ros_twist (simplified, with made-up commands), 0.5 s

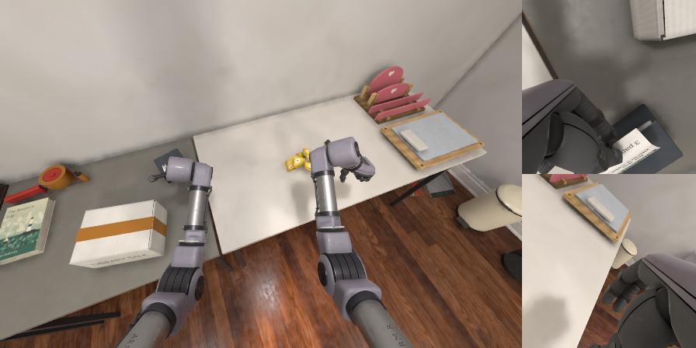R 603 -336 186, -7 -4 -100, 33 -94 2, 47, tips 15 16 124, 23 78 125, 5 78 125, -11 40 66, -27 38 59. L 657 347 155, 75 57 -34, 27 20 94, 0, tips 15 -40 125, 21 -51 125, 5 -52 125, -12 -41 59, -27 -38 54. Base. Head 0 58. Camera 229 0 807, 53 0 -85, 0 -100 0

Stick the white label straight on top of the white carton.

right_twist: {linear: {x: 0.000, y: 0.000, z: 0.000}, angular: {x: 0.00, y: 0.00, z: 0.00}}
right_gripper: {position: 0.047}
right_thumb: {thumb_x: 0.000, thumb_y: 0.000, thumb_z: 0.000}
right_index: {index_x: 0.000, index_y: 0.000, index_z: 0.000}
right_middle: {middle_x: 0.000, middle_y: 0.000, middle_z: 0.000}
right_ring: {ring_x: 0.000, ring_y: 0.000, ring_z: 0.000}
right_little: {little_x: 0.000, little_y: 0.000, little_z: 0.000}
left_twist: {linear: {x: -0.026, y: -0.019, z: 0.127}, angular: {x: 0.00, y: 0.00, z: 0.00}}
left_gripper: {position: 0.000}
left_thumb: {thumb_x: 0.000, thumb_y: 0.000, thumb_z: 0.000}
left_index: {index_x: 0.000, index_y: 0.000, index_z: 0.000}
left_middle: {middle_x: 0.000, middle_y: 0.000, middle_z: 0.000}
left_ring: {ring_x: 0.000, ring_y: 0.000, ring_z: 0.000}
left_little: {little_x: 0.000, little_y: 0.000, little_z: 0.000}
cmd_vel: {linear: {x: 0.000, y: 0.000}, angular: {z: 0.000}}
head: {pan: 0.00, tilt: 0.00}
